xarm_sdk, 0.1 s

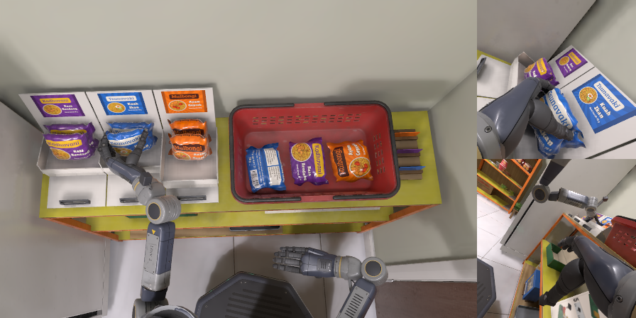R 287 -48 726, -3 49 -87, -6 87 50, 96, tips 16 -18 120, 21 111 121, 4 112 123, -12 112 119, -28 110 98. L 515 484 941, 95 24 -21, 24 -97 0, 84, tips 16 10 124, 21 -88 125, 4 -91 125, -13 -87 121, -28 -87 109. Base. Camera 221 106 2061, 26 5 -96, 21 -98 0
right.set_servo_cartesian([287.1, -47.6, 726.3, 150.3, 0.4, -176.0])
right.set_gripper_position(850)
right.move_thumb(15.5, -17.6, 120.0)
right.move_index(21.3, 111.2, 121.0)
right.move_middle(4.1, 112.0, 122.6)
right.move_ring(-12.4, 112.4, 118.9)
right.move_little(-28.5, 110.1, 98.4)
left.set_servo_cartesian([515.2, 484.5, 940.6, -178.7, -77.9, 12.9])
left.set_gripper_position(747)
left.move_thumb(16.3, 9.6, 123.8)
left.move_index(20.6, -88.3, 125.4)
left.move_middle(3.8, -91.1, 125.1)
left.move_ring(-13.1, -87.1, 121.3)
left.move_little(-27.9, -87.1, 108.8)
base.move(0.0, 0.0, 0.0)

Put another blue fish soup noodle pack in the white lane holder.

right.set_servo_cartesian([287.4, -47.5, 726.4, 150.3, 0.4, -176.0])
right.move_thumb(14.9, -18.2, 119.7)
right.move_index(21.2, 111.3, 121.2)
right.move_middle(4.2, 111.5, 122.5)
right.move_ring(-12.4, 112.5, 118.9)
right.move_little(-28.5, 110.2, 98.4)
left.set_servo_cartesian([514.0, 483.6, 931.6, -178.8, -77.7, 13.0])
left.set_gripper_position(613)
left.move_thumb(15.2, 4.8, 125.0)
left.move_index(20.6, -87.0, 125.6)
left.move_middle(3.8, -91.2, 125.1)
left.move_ring(-12.9, -84.6, 121.3)
left.move_little(-27.0, -86.7, 109.5)
base.move(0.0, -0.1, 0.0)
